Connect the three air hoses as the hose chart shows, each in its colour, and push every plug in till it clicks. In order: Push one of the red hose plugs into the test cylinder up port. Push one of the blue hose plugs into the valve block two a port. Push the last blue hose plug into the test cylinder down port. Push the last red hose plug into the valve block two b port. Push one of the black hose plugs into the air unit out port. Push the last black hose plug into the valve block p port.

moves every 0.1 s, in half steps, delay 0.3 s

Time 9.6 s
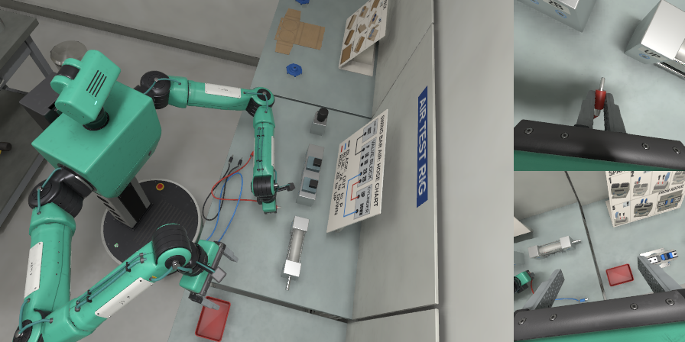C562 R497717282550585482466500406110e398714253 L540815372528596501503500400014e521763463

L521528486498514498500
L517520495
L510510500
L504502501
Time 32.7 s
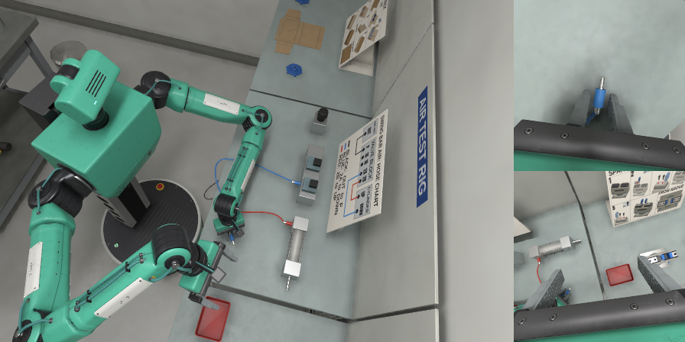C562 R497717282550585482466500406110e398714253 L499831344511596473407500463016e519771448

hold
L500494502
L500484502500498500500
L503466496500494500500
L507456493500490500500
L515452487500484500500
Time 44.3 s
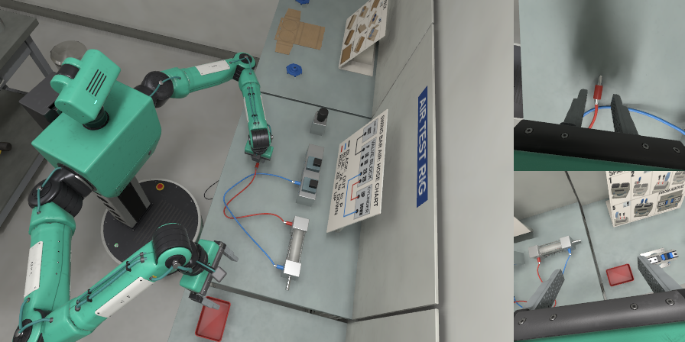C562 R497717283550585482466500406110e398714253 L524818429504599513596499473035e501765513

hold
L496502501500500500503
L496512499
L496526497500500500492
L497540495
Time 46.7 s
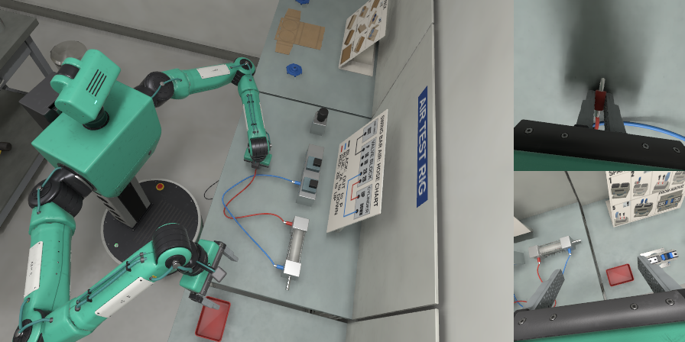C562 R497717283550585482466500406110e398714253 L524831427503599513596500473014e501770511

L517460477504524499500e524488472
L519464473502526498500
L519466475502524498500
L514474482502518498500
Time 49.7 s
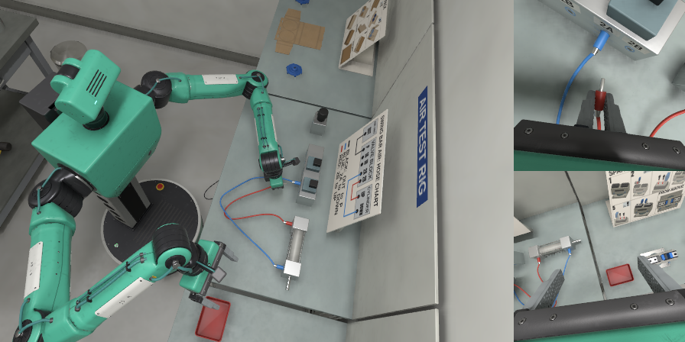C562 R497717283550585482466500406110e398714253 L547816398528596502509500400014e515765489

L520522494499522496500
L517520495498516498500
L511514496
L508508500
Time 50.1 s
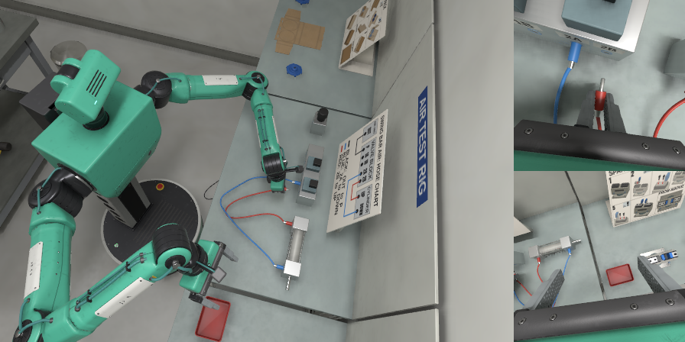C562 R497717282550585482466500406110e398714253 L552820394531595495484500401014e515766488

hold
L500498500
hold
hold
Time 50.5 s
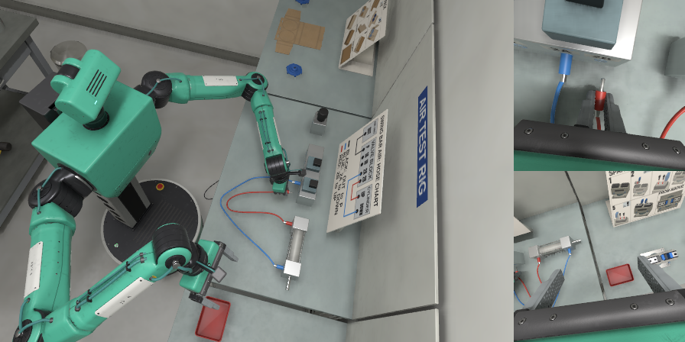C562 R497717283550585482466500406110e398714253 L555824393531595492477500403014e514767488

L498498502500502500500
hold
hold
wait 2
L502496502
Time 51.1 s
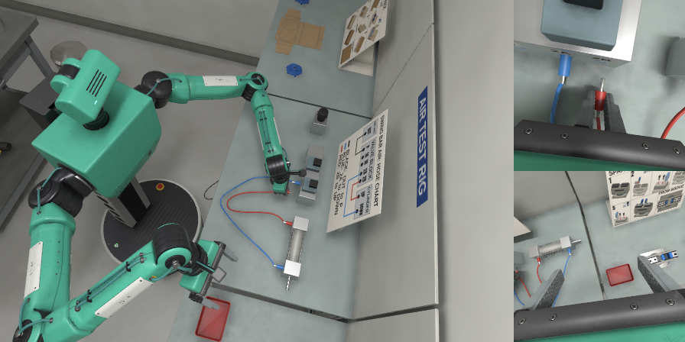C562 R497717283550585482466500406110e398714253 L555824393531595492476500403014e514767488

L506496503
L511494504
L515494505
L518494503
L518496499
L519498497e507494485
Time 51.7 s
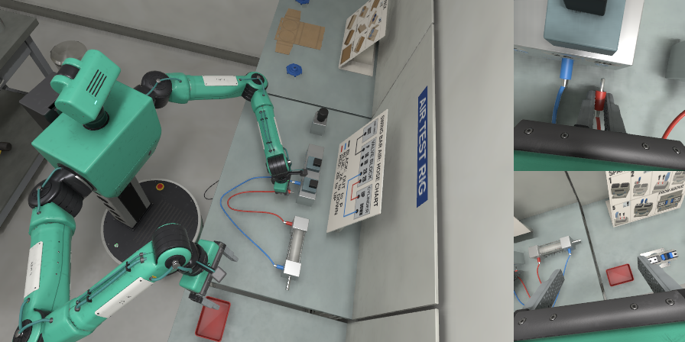C562 R497717283550585482466500406110e398714253 L557824394531595492476500403014e514767488

L517498497500502498500
L517498497
L517496495
L519496496
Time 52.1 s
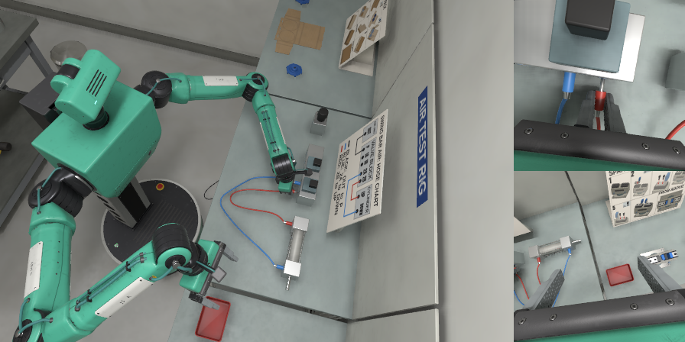C562 R497717283550585482466500406110e398714253 L561823394531595492476500403014e515766487

L517496495
L517498497
L515498497
hold
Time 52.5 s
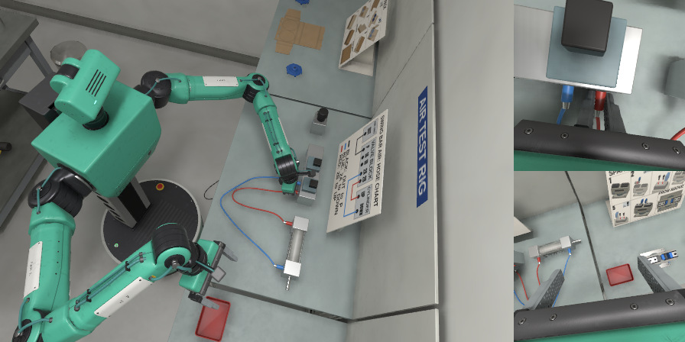C562 R497717283550585482466500406110e398714253 L564823393531595492475500403014e516765485

hold
hold
L506498499
L500498500
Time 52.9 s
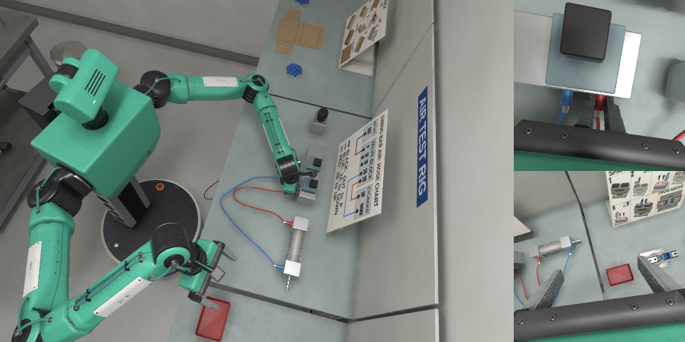C562 R497717283550585482466500406110e398714253 L565823393531595492475500403014e516766484

L496498501
L494496501
L494496501500500500500
hold
hold
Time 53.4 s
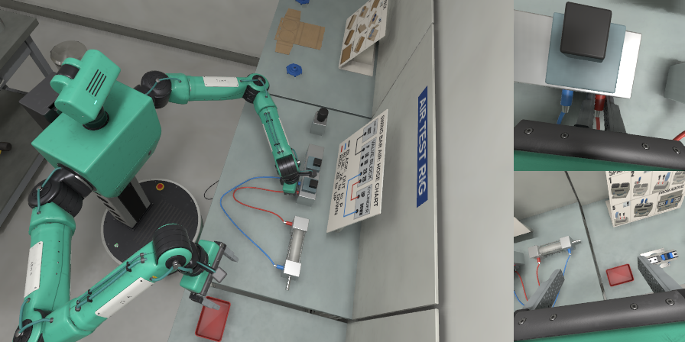C562 R497717282550585482466500406110e398714253 L565823393532595492476500403014e516766485

hold
L494496501500500500515
hold
hold
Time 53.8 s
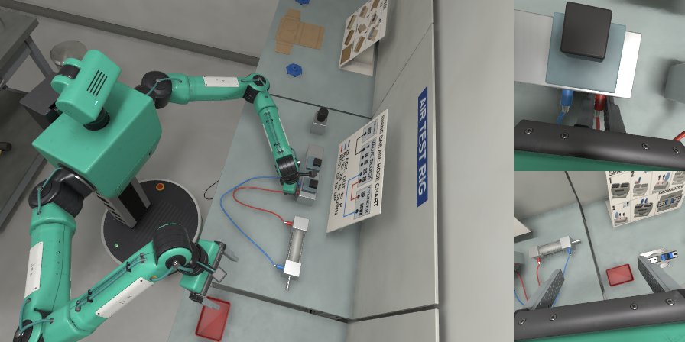C562 R497717282550585482466500406110e398714253 L565823393532595492476500403014e516766485

L498498502
hold
hold
hold
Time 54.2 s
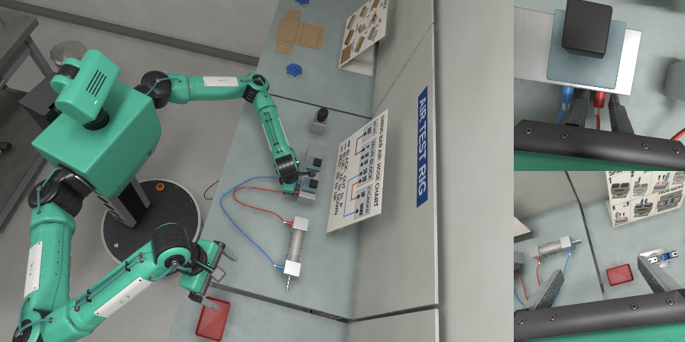C562 R497717283550585482466500406110e398714253 L565823393532595492476500403029e516766485

hold
R489502502502500502500 L494490501
R481508504501502504500 L487480504
R468516506503502507500 L474466507501500504500
R457524510504502509500 L457458514501500506504
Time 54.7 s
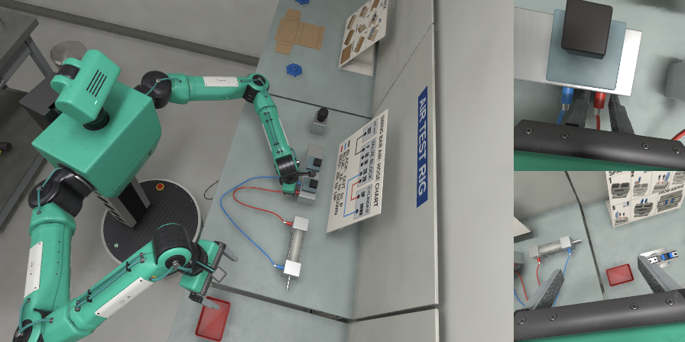C562 R497717283550585482466500406110e398714253 L565823393531595492476500403029e516766485

R447532512506504511500 L434456526502500511500
R439536513505506515500e474508489 L418460537503500515500e491478537
R436538514505504515500 L407468547504500519500
R436538514507504516500 L402476555506500520500
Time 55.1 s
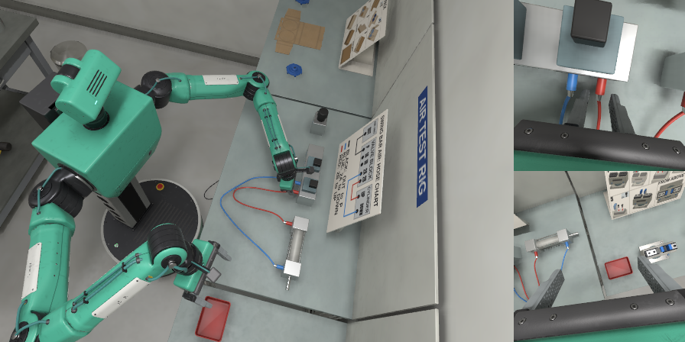C562 R491720284545587483465500406110e395715251 L560817394529595493476500403033e515763488

R437538512507506516500 L399482558506498522500
R439538513507506516500 L399482558504498521500
R437538512507504516500 L399482558504500521500e474484550
R436536514507504516500 L397482558506500522504e475482548
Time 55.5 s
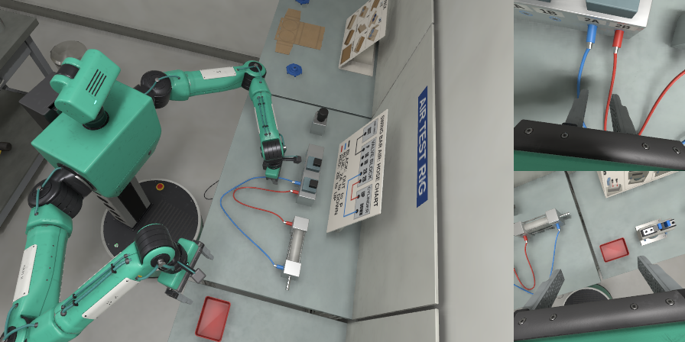C562 R478729287535592485461500408110e389718249 L541810404518598496476500403033e512760498

R436536514507504516500 L397482558506500522500e473482548
R439538513507504516500 L397480560504500521500
R445534512506504513500 L397480560504498521500
R451526511506504511500e474504497 L399482558506498522500
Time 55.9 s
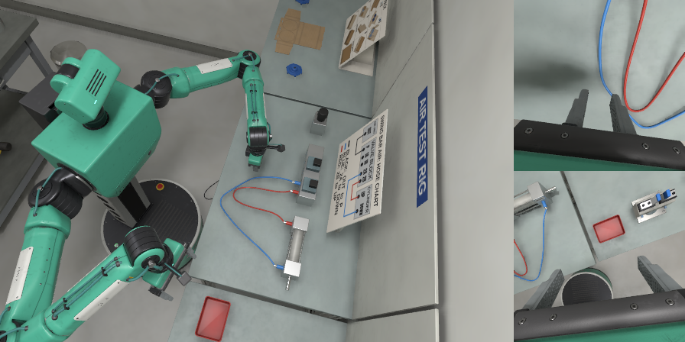C562 R465737289525596489458500409110e382721247 L519806416503600499476500403033e506756510

R464518509504502509500e480500498 L409484552504500519500
R478512506e490504498 L422484544503500517500
R489506502502500502500 L445488532504500513503
L466494520502500509500
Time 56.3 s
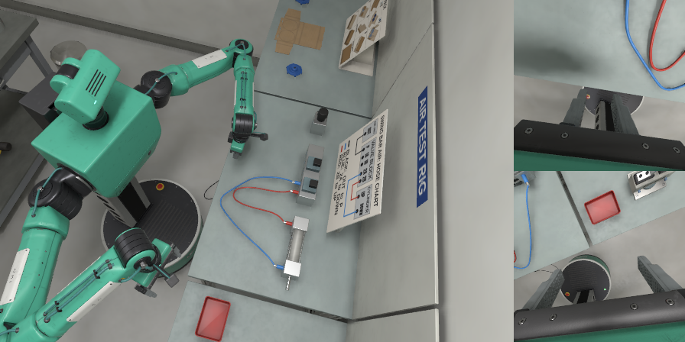C562 R453745292515599493455500411110e375724245 L498803429489599502477500403037e498753521

L482498511501500504496
L493498505
hold
L498498500
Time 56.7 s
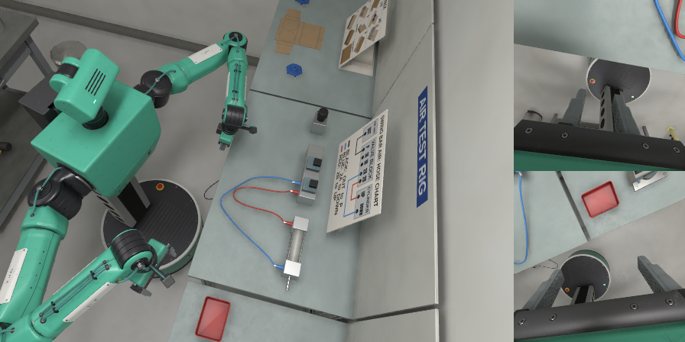C562 R451747292512599494455501411110e373725245 L486800436480598504477499403040e492750527

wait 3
B496503500
B488509500
B480516500
B472523500
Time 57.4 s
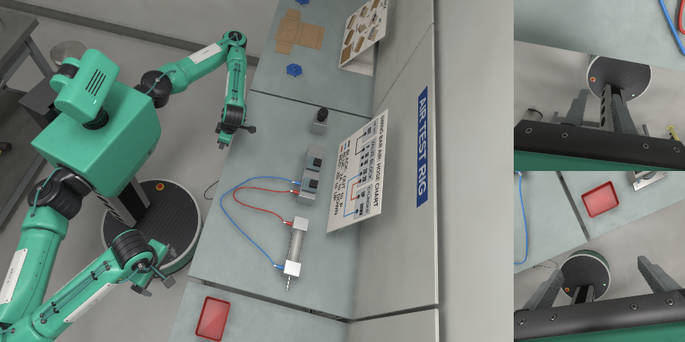C562 R451747292512599494455500411110e373725245 L485800437480598504477500403035e492750527

B465528500
B459533500
B454536500
B450539500
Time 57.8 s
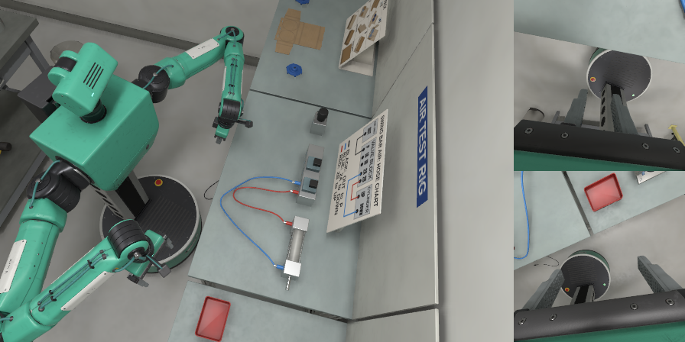C562 R448747299512599495455501411110e369724254 L482800443480598505477500403035e488750537

B448541500
B447542500
B447542500
B449540500
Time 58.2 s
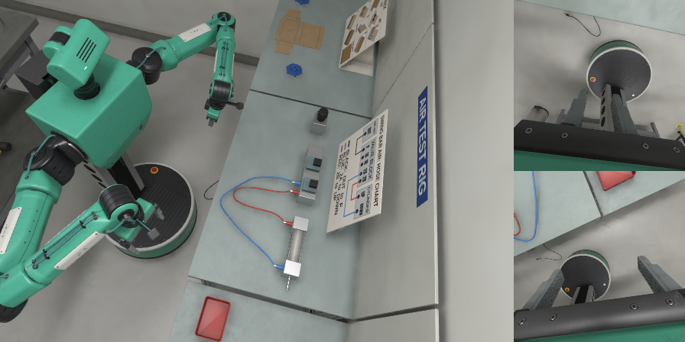C562 R436747324512599494455501411110e359724277 L471800468480598504477500403035e477750559

B452538500
B457534500
B463530500
B470524500
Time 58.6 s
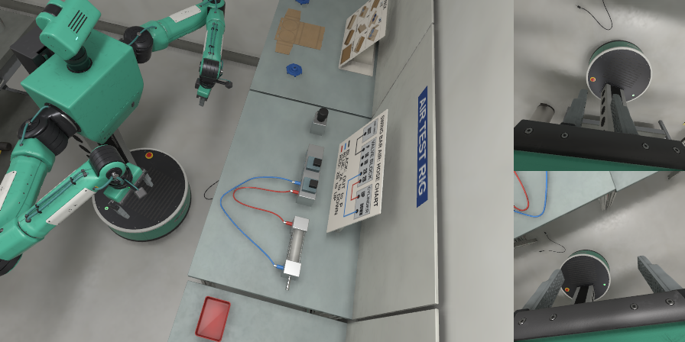C562 R426747347512599494455500411110e347725303 L460800492480598504477499403035e466750585

B477518500
B485512500
B493505500
hold
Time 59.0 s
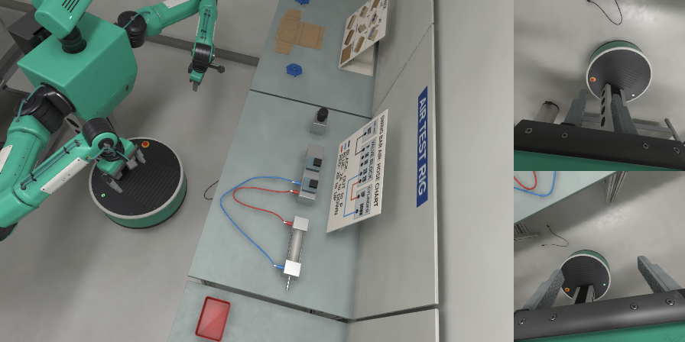C562 R416746370512599494455500411110e338725322 L450800514480598504477499403035e457750604

hold
hold
hold
hold
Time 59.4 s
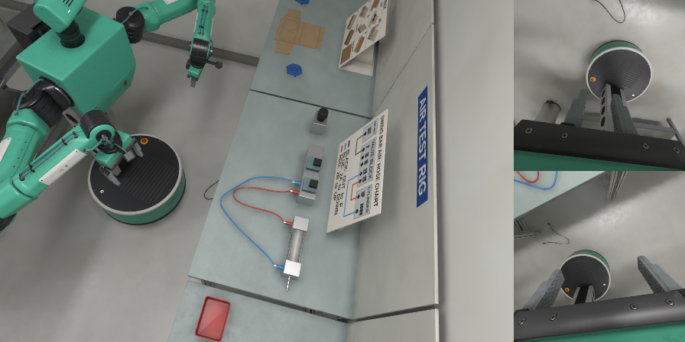C562 R414747374512599494455500411110e336725327 L448800518480598504477499403035e455750608

hold
hold
hold
R498502502 L498502502
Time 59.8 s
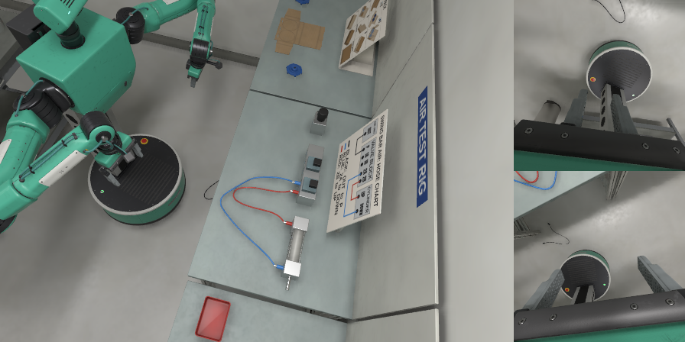C562 R413747374512599494455500411110e336724327 L448800518480598504477499403035e455750609

R498506502e502510500 L498506502e502510498
R498514502e502516500 L498514502e502516498
R498520500e502524500 L498520500e502524498
R498526500e502528500 L498526500e502530498
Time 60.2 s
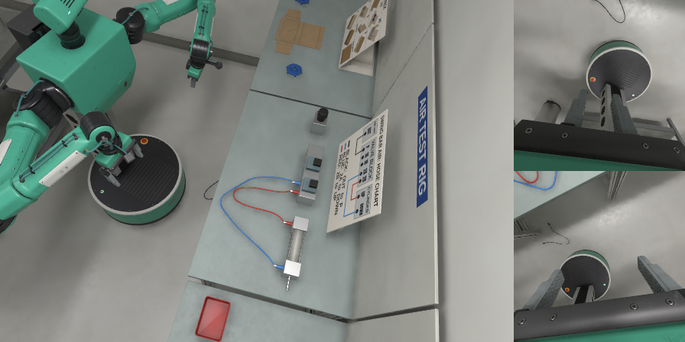C562 R413747374512599494455501411110e336725327 L448800518480598504477500403035e455750609

R496532501e502536500 L498534500e502538498
R498538502e502540500 L498538502e500542498
R498544502e502546498 L498544502e500546498
R498550500e500546498 L498550502e500544498
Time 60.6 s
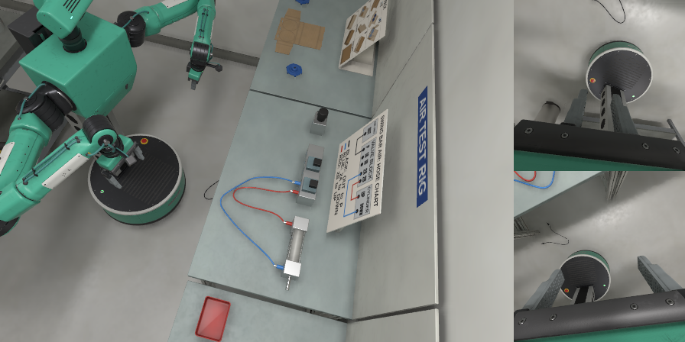C562 R413752374512599494455500411110e336729327 L448805518480598504477499403035e455755609

R498546500e500542500 L498546500e502540498
R498542502e502542500 L498542500e502542498
R498538502e502542500 L498538500e502544498
R498542502e502544500 L498542502e502544498
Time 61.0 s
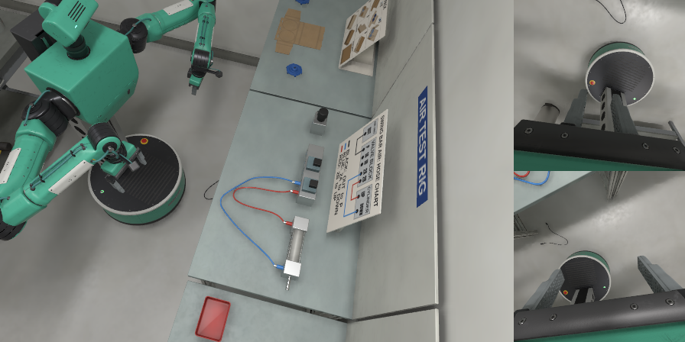C562 R413761374512599494455500411110e336739326 L448815518480598504477500403035e455764609

R498546500e502546500 L500546502e500546498
R498542500e502544500 L500542500e500544498
R498536502e502540500 L498536500e502540498
R498540502e502544500 L498540500e502542498
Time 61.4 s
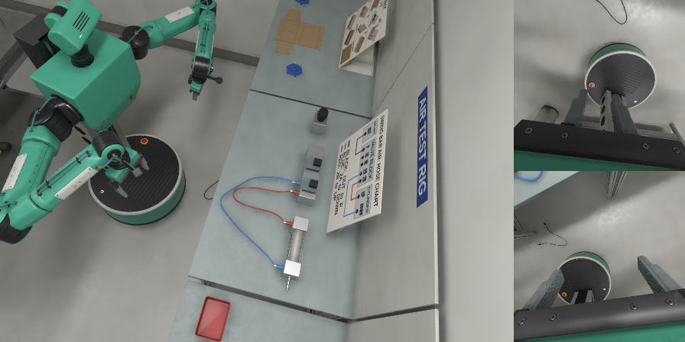C562 R413771374512599494455500411110e336748326 L448824518480598504477500403035e455773609

R498544502e502546500 L498544502e500548498
R498542500e502546500 L498542502e500546498
R498542500e502546500 L498542500e502546498
R498544502e502546500 L498544500e502546498
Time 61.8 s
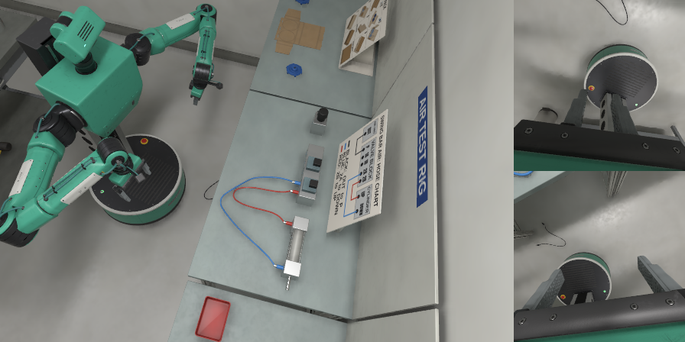C562 R413780374512599494455501411110e336757326 L448834518480598504477500403035e455782609

R498546502e502546500 L498546500e500548498
R498538502e502542500 L500538502e500542498
R498540500e502542500 L500540502e502542498
R498544500e502546500 L498544500e502546498
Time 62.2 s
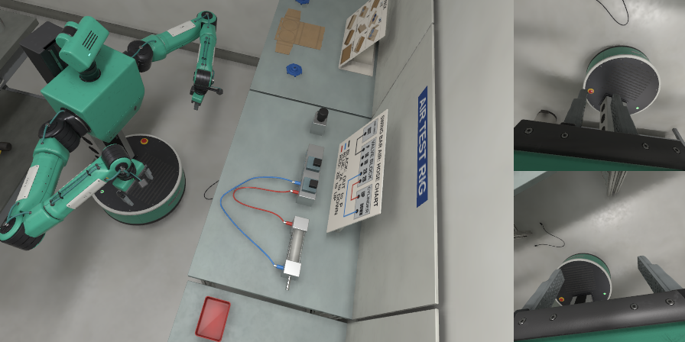C562 R413790374512599494455501411110e336767326 L448844518480598504477500403035e455792609

R498546500e502548500 L498546500e502548498
R498542502e502544500 L498542500e500546498
R498538502e502540500 L498538502e500542498
R498538502e502540500 L498538502e502540498
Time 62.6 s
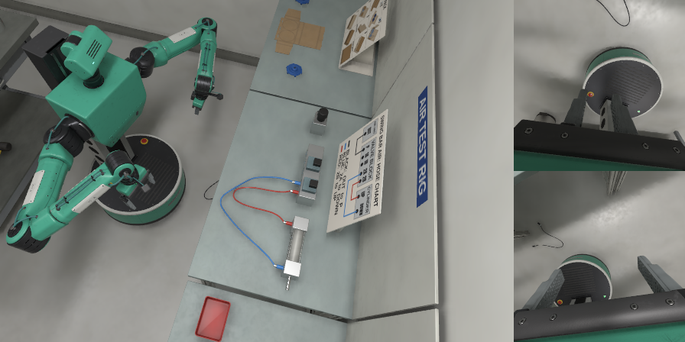C562 R413798374512599494455500411110e336776326 L448852518480598504477500403035e455802609

R498540500e502544500 L500542500e502544498
R500542500e502546500 L500542500e502546498
R500546500e502548500 L498546500e500546498
R498546502e502546500 L498546502e500546500
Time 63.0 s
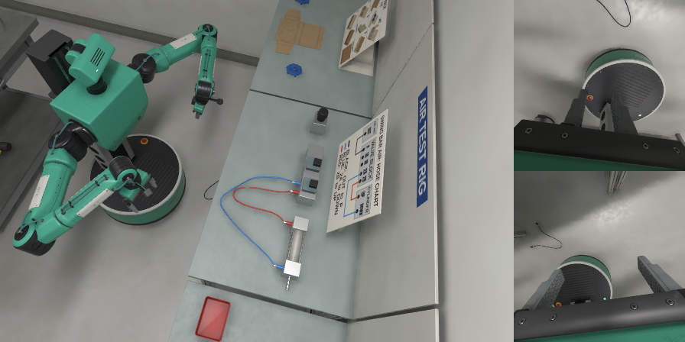C562 R413809374512599494455500411110e336786326 L448862518480598504477500403035e455811609

R498544502e502546500 L498542502e500546498
R498542500e502546500 L498542500e500546498
R498538500e502540500 L500538500e502542498
R498542500e500542500 L500542500e502542498
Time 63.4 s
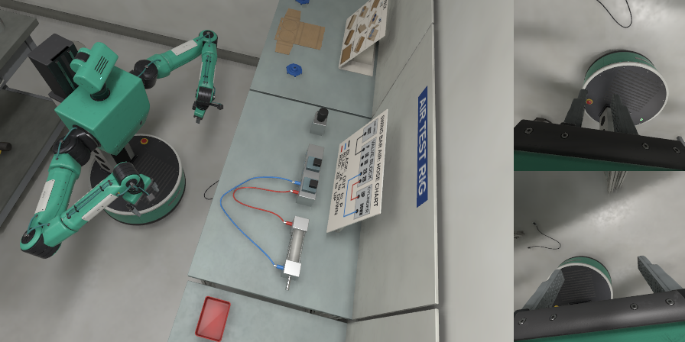C562 R413819374512599494455500411110e336795326 L448872518480598504477500403035e455821609

R498542502e502544500 L498542502e500544498
R498540502e502544500 L498540500e500544498
R498538502e502542500 L498540500e500542498
R498540500e502540500 L500540500e500540498
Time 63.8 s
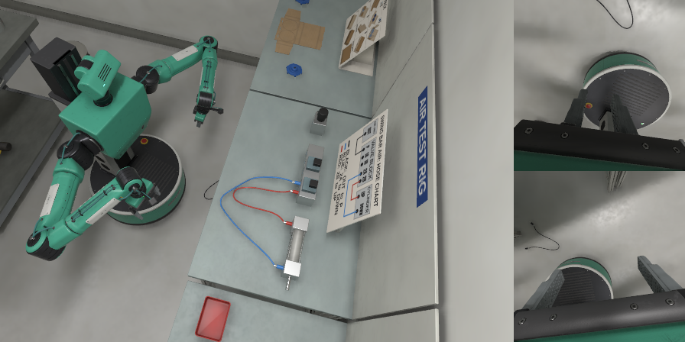C562 R413828374512599494455500411110e336805326 L448881518480598504477500403035e455830609

R500534500e502534500 L500532502e500534498
R500532500e502534500 L498532502e502536498
R498532502e502540500 L498534500e502540498
R498530502e504540501 L500530500e502542498
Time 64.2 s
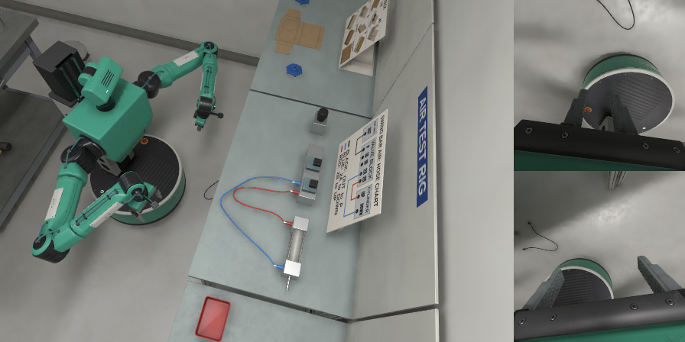C562 R413837374512599494455500411110e336814326 L448890518480598504477499403035e455839609

R498524500e504530501 L500522500e502532498
R498516500e502520500 L498516502e500522498
R498510500e502512500 L498510500
hold
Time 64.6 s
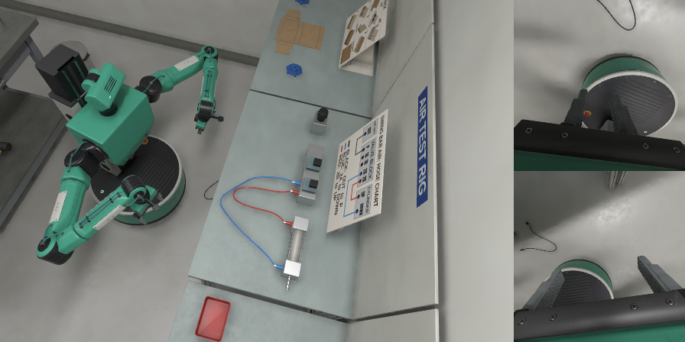C562 R413844374512599494455501411110e336822327 L448897518480598504477499403035e455847609

L500502500
hold
R498500502
hold
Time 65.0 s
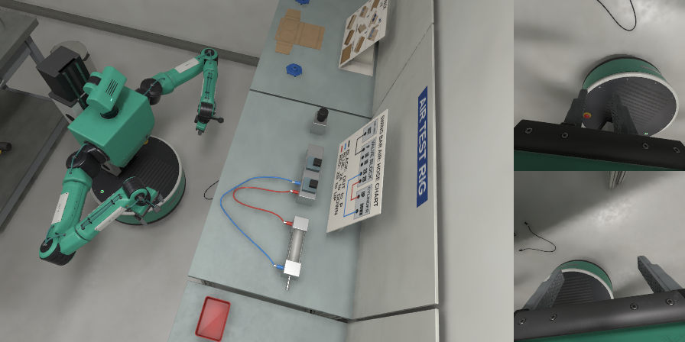C562 R413846374512599494455500411110e336825327 L448900518480598504477500403035e455850608

hold
L502510502500496498500
L507524503500492498500
L513544507499488496500
L520564510497482493500
